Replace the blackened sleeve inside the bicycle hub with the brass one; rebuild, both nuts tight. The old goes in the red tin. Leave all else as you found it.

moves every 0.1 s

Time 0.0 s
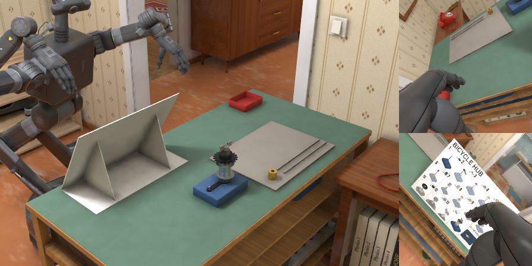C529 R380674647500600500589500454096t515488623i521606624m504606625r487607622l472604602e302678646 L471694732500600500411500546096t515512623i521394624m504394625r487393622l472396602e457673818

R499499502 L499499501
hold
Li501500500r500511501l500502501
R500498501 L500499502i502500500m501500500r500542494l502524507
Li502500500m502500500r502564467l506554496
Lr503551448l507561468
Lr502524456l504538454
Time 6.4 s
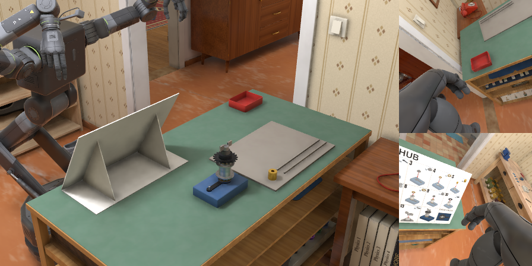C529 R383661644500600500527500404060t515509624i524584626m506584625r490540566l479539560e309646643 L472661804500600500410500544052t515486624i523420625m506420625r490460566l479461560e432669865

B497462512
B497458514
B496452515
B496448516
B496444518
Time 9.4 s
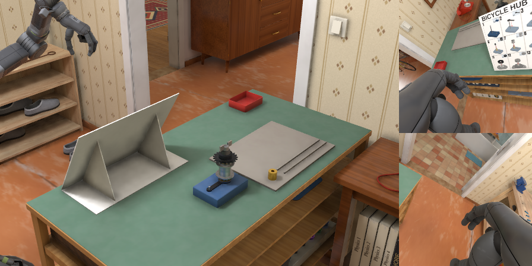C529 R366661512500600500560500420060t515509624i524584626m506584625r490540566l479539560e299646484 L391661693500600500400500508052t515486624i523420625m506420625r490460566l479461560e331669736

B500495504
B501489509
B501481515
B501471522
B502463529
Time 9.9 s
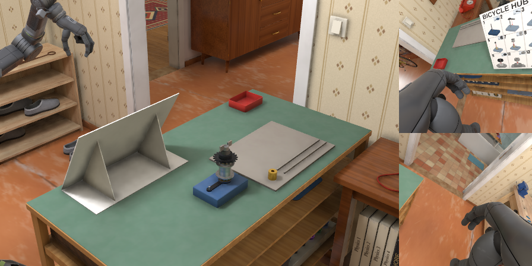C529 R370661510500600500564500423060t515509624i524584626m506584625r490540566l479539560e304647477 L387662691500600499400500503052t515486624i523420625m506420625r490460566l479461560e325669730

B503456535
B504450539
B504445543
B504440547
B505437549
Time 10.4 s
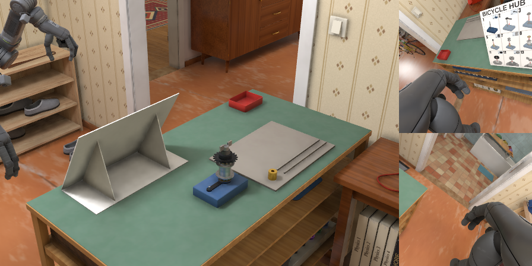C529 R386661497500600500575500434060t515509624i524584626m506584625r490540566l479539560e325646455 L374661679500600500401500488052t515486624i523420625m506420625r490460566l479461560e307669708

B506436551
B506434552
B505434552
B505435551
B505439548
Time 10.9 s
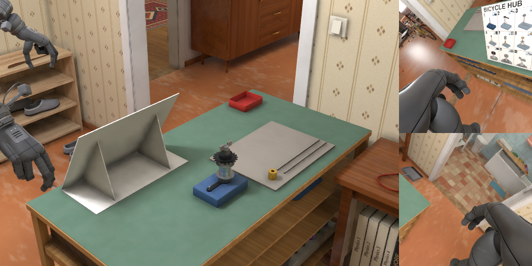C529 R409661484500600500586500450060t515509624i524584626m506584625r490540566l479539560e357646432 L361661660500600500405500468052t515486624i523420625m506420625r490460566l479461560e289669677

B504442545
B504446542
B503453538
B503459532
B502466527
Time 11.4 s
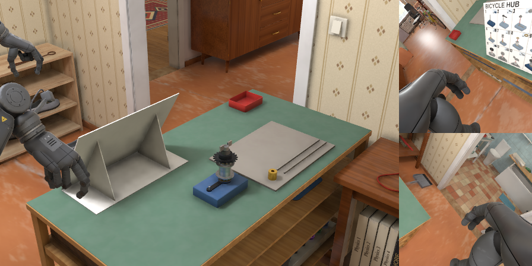C529 R428661478500600500593500464060t515509624i524584626m506584625r490540566l479539560e385646419 L354661644500600500411500454052t515486624i523420625m506420625r490460566l479461560e280669650

B501475520
B501482514
B501491507
B501495504
B501491506
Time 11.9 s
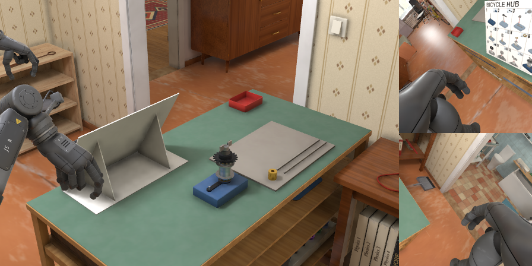C529 R434661477500600500595500468060t515509624i524584626m506584625r490540566l479539560e394646416 L352661640500600500413500450052t515486624i523420625m506420625r490460566l479461560e278669642

B503481512
B505470519
B507461524
B508454529
B509448533
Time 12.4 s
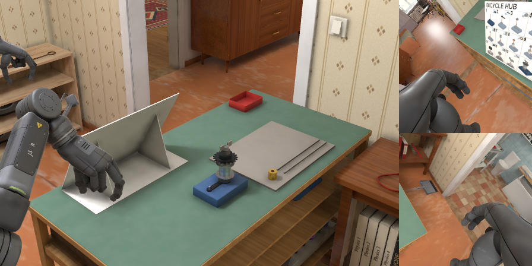C529 R445661474500600500597500474060t515509624i524584626m506584625r490540566l479539560e412647409 L353661631500600500417500445052t515486624i523420625m506420625r490460566l479461560e280669626

B511443537
B512439540
B512438541
B512436541
B512436541
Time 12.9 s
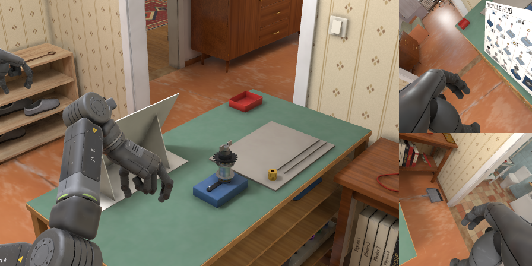C529 R473661471500600500600500490060t515509624i524584626m506584625r490540566l479539560e449646402 L356661612500600500427500432052t515486624i523420625m506420625r490460566l479461560e285669596

B512439539
B511442537
B510448533
B508454530
B507463524
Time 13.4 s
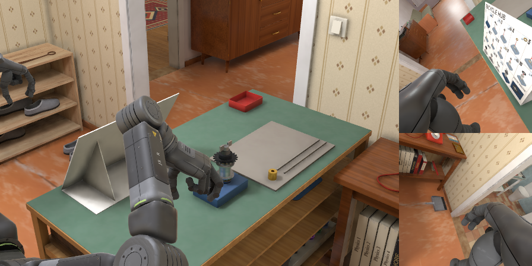C529 R499661472500600500600500504060t515509624i524584626m506584625r490540566l479539560e482646400 L364661595500600500437500423052t515486624i523420625m506420625r490460566l479461560e294669571

B505471519
B503480513
B501490506
hold
hold
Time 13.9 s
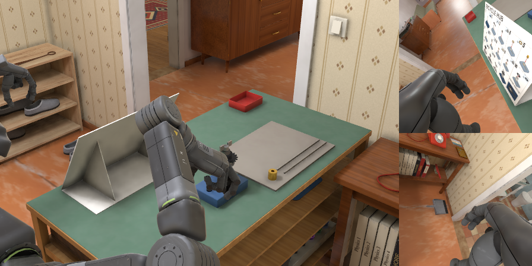C529 R505661473500600500600500508060t515509624i524584626m506584625r490540566l479539560e492646401 L366661590500600500440500420052t515486624i523420625m506420625r490460566l479461560e297669563

hold
hold
hold
hold
hold
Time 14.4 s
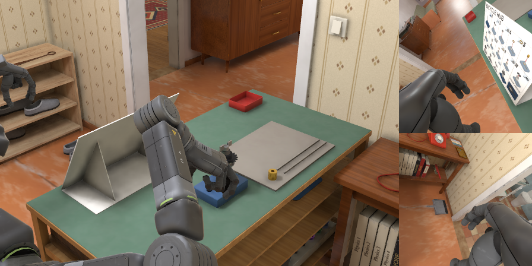C529 R505661473500600500600500508060t515509624i524584626m506584625r490540566l479539560e492646401 L366661591500600500440500420052t515486624i523420625m506420625r490460566l479461560e297669563

hold
B500499501
B498494504
B496485510
B494474517
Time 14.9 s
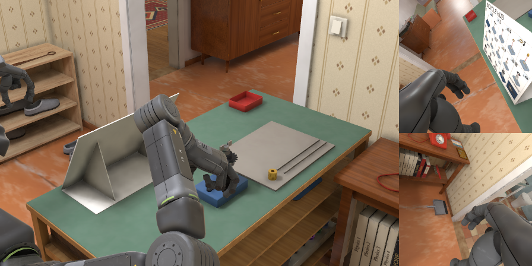C529 R506661474500600499600500509060t515509624i524584626m506584625r490540566l479539560e495646400 L364662589500600499441500419052t515486624i523420625m506420625r490460566l479461560e298669560

B492464524
B489455529
B488447534
B487441538
B486439540
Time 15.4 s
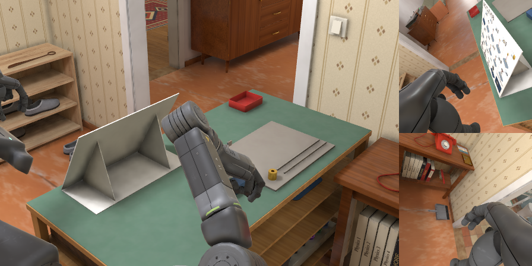C529 R520661468500600500598500521060t515509624i524584626m506584625r490540566l479539560e517647395 L367661567500600500451500413052t515486624i523420625m506420625r490460566l479461560e303669531

B486436542
B486435542
B486436542
B487440539
B488445536
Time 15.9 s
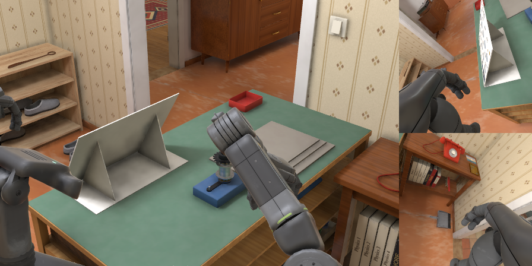C529 R540661465500600500593500536060t515509624i524584626m506584625r490540566l479539560e548646393 L373661538500600500465500406052t515486624i523420625m506420625r490460566l479461560e315669493

B489451532
B491460527
B493468521
B495478514
B497488508
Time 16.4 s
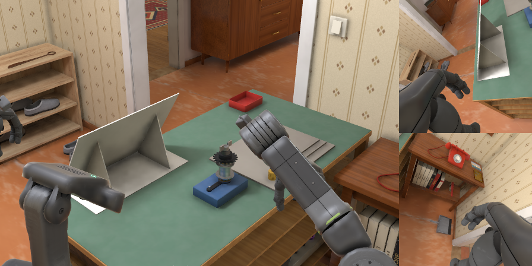C529 R551661465500600500590500544060t515509624i524584626m506584625r490540566l479539560e567646394 L378661523500600500474500404052t515486624i523420625m506420625r490460566l479461560e325669472

B499495504
B501491508
B503480517
B504468526
B506459533
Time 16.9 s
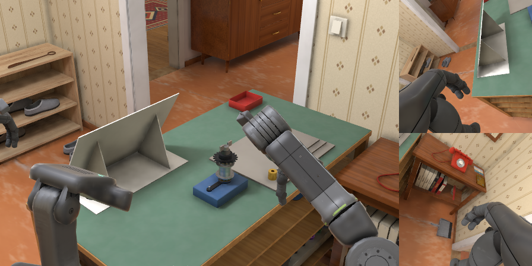C529 R553660469501600500588499548060t515509624i524584626m506584625r490540566l479539560e575647399 L377662519501600500478500402052t515486624i523420625m506420625r490460566l479461560e330669464

B508451540
B509445547
B509442550
B510438553
B511438553
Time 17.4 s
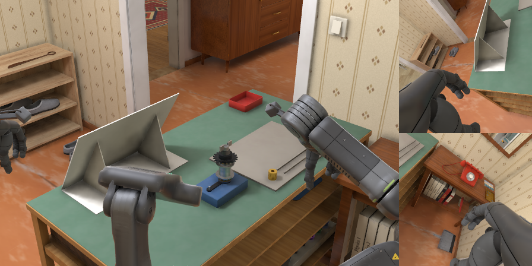C529 R571661488500600500577500564060t515509624i524584626m506584625r490540566l479539560e603646422 L389661504500600500497500400052t515486624i523420625m506420625r490460566l479461560e350669442

B511438552
B509442549
B508446545
B507454539
B506463532
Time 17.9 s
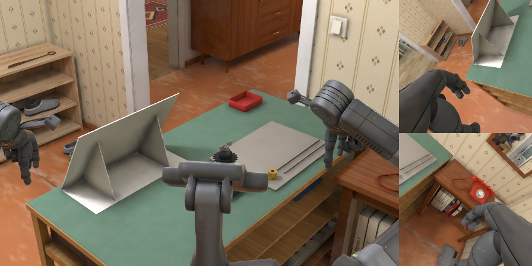C529 R584661509500600500565500576060t515509624i524584626m506584625r490540566l479539560e626646449 L402661492500600500515500401052t515486624i523420625m506420625r490460566l479461560e373669424

B504472524
B503482514
B502492506
B503493506
B508484514
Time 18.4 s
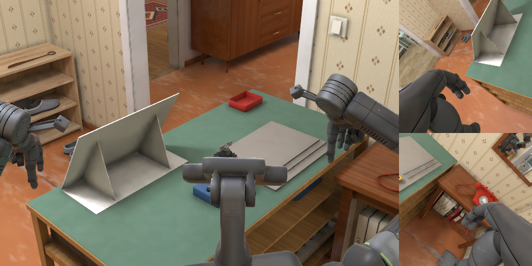C529 R586661516500600500560500580060t515509624i524584626m506584625r490540566l479539560e632646459 L405661489500600500520500402052t515486624i523420625m506420625r490460566l479461560e381669420

B515471524
B522460532
B526451539
B528447543
B529447543
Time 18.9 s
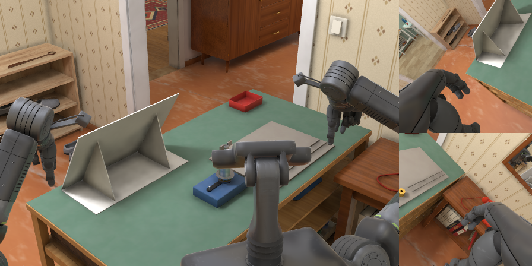C529 R591662541500600500550501587060t515509624i524584626m506584625r490540566l479539560e643647489 L415661492500600500532500405052t515486624i523420625m506420625r490460566l479461560e398669420

B528449542
B525454539
B521461533
B516471524
B509482514
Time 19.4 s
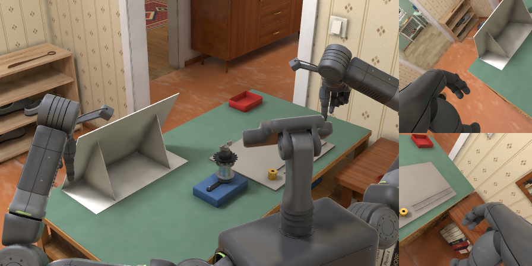C529 R591662568500600499538501593060t515509624i524584626m506584625r490540566l479539560e649646523 L423661496500600500544500410052t515486624i523420625m506420625r490460566l479461560e416669421

hold
hold
hold
hold
hold
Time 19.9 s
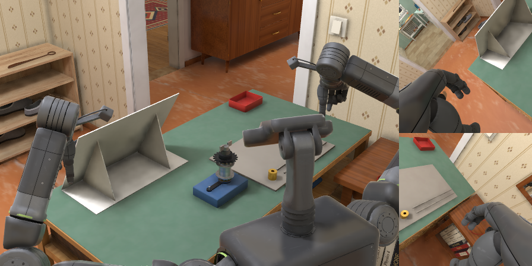C529 R589661568500600500537500593060t515509624i524584626m506584625r490540566l479539560e649646526 L422661494500600500545500411052t515486624i523420625m506420625r490460566l479461560e418669422

hold
hold
hold
hold
hold
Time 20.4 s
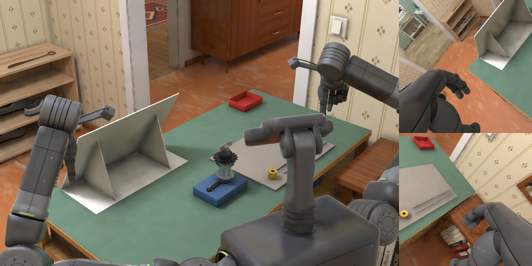C529 R590661569500600500537500593060t515509624i524584626m506584625r490540566l479539560e649646526 L423661495500600500545500411052t515486624i523420625m506420625r490460566l479461560e418669422

R479507502500492500500
R458514504500485500500
R448518504500482500500
R448517504500481500500e478493513
R449517504500481501500e476494513
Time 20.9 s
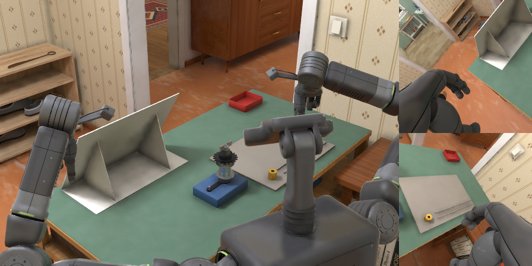C529 R570668571501600500513500599060t515509624i524584626m506584625r490540566l479539560e641644531 L423661495500600500545500411052t515486624i523420625m506420625r490460566l479461560e418669422

R450516504500482501500e475495513
R449517504501482501500
R449517505501481501500
R450517505500481501500
R450517504500481501500
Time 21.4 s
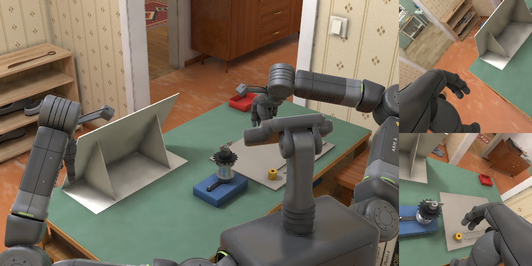C529 R543678573501600499479501598060t515509624i524584626m506584625r490540566l479539560e626643539 L423661495500600500545500411052t515486624i523420625m506420625r490460566l479461560e418669422

R449517504501481501500e468503513
R449517504501482501500e466502511
R450516504500482501500
R454515504500483501500
R471510503501489501500
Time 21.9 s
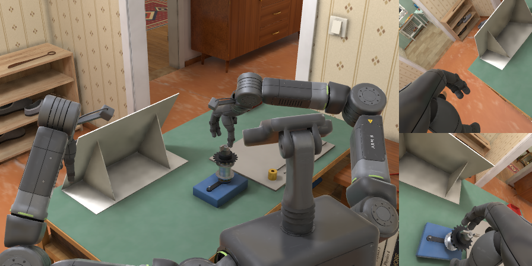C529 R516687576501600499448501586060t515509624i524584626m506584625r490540566l479539560e607646546 L423661495500600500545500411052t515486624i523420625m506420625r490460566l479461560e418669422

hold
hold
R503498499500500501500
hold
R500499500
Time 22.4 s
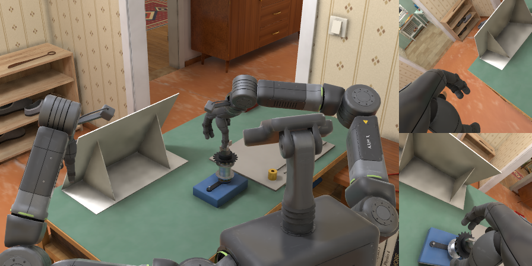C529 R513688576500600500445500584060t515509624i524584626m506584625r490540566l479539560e606647546 L423661495500600500545500411052t515486624i523420625m506420625r490460566l479461560e418669422

B501497502
B503488507
B506475515
B510462522
B513452528
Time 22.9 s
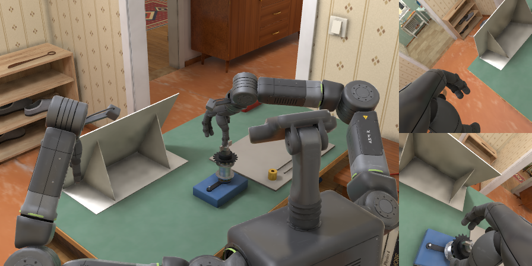C529 R514688580500600500442500581060t515509624i524584626m506584625r490540566l479539560e609647555 L428661496501600500549500413052t515486624i523420625m506420625r490460566l479461560e426669424

B515445532
B516442535
B517441536
B516445533
B514449530
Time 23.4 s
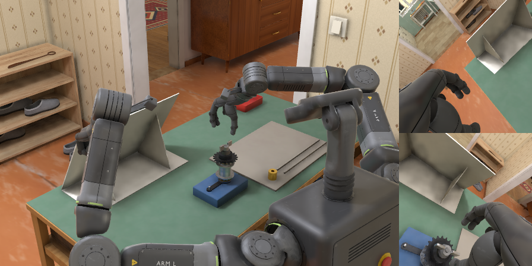C529 R520688596500600500433500574060t515509624i524584626m506584625r490540566l479539560e616647584 L443661502500600500559500419052t515486624i523420625m506420625r490460566l479461560e452669429

B511458525
B508469519
B504483510
hold
hold
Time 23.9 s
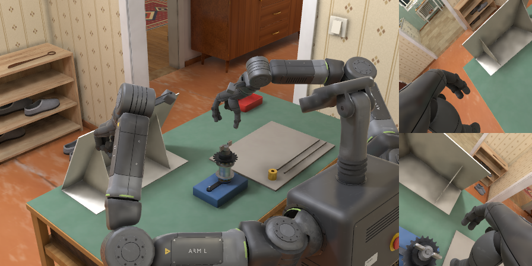C529 R523688606500600500428500569060t515509624i524584626m506584625r490540566l479539560e618646597 L453661507500600500564500423052t515486624i523420625m506420625r490460566l479461560e464669433

hold
hold
hold
hold
hold
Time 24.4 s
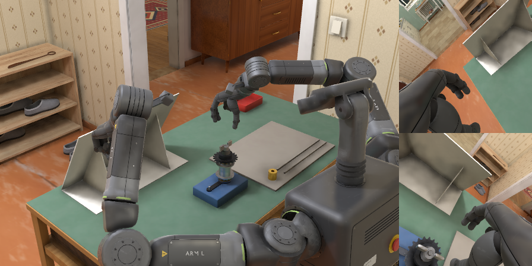C529 R522688605500600500428500569060t515509624i524584626m506584625r490540566l479539560e619647597 L452661506500600500564500423052t515486624i523420625m506420625r490460566l479461560e464669433

hold
hold
hold
hold
L502499501
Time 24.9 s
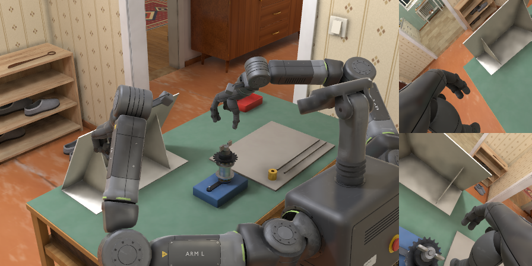C529 R522688605500600500428500569060t515509624i524584626m506584625r490540566l479539560e619647597 L452661506500600500564500423052t515486624i523420625m506420625r490460566l479461560e464669433

L501498505502499501500
L500498510504498501500
L499498516507497501500
L498498522510496501500e500500501
L497497526512496502500e500500500
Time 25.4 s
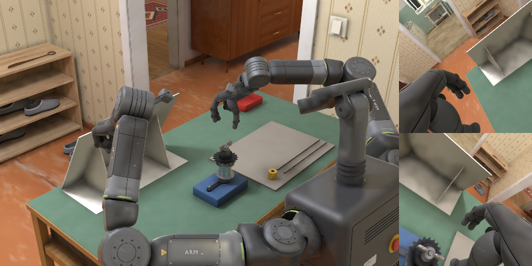C529 R522688605500600500428500569060t515509624i524584626m506584625r490540566l479539560e619646597 L450661515499599512568510427052t515487624i523420625m506420625r490460566l479461560e463669434

L498495531515496502500e500500501
L499495535517496502500e499501504
L501493539519497502500e499502503
L504492541521498501500e499502503
L507491542522500500500e499502505
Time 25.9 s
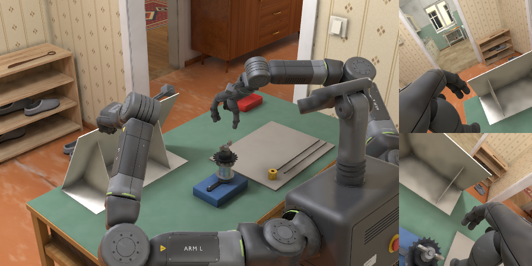C529 R522688605500600500428500569060t515509624i524584626m506584625r490540566l479539560e619646597 L450657536495590544571534439052t515487624i523420625m506420625r490460566l479461560e463670436

L512490544524503499500e498502504
L518490544525505498500e498501504
L522491541525507496500e499502504
L521495540525508493500e498505507
L517503540524508489500e497509510
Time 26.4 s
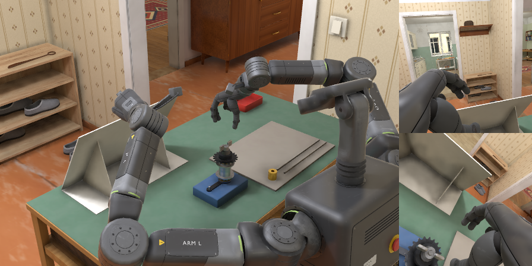C529 R522688605500600500428500569060t515509624i524584626m506584625r490540566l479539560e619647597 L459653560508562578569552451052t515487624i523420625m506420625r490460566l479461560e462671439

L516512538522509487500e497510512
L519519533519512486500e497512510
L526525527516516485500e497514510
L532531521511519484500e498512511
L537534515507522484500e498513510
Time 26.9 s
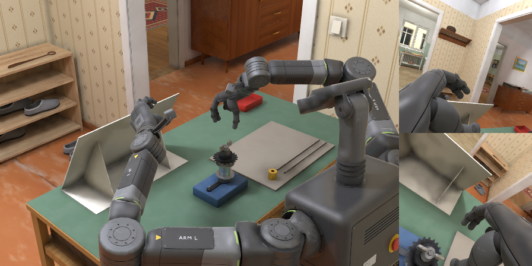C529 R522688605500600500428500569060t515509624i524584626m506584625r490540566l479539560e619646597 L474665576545532584569547445052t515487624i523420625m506420625r490460566l479461560e461676445

L541538508502523484500e498514509
L543544502498524484500e499514511
L541542497495523485500e500509510
L539543492492522486500e500508509
L537542488489521488500e500509508
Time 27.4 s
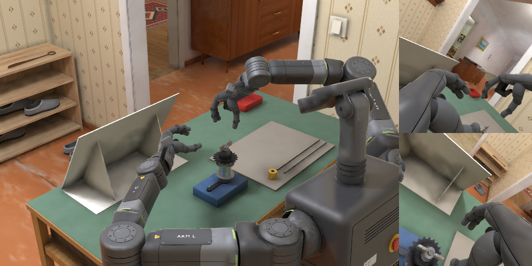C529 R522688605500600500428500569060t515509624i524584626m506584625r490540566l479539560e619646597 L497688574582519554550524417052t515487624i523420625m506420625r490460566l479461560e460683450

L532538486489519490500e500508507
L527534485489516491500e500506505
L523529485490514493500e500507505
L518523487492511496500e500504504
L512516490494507498500e500502503
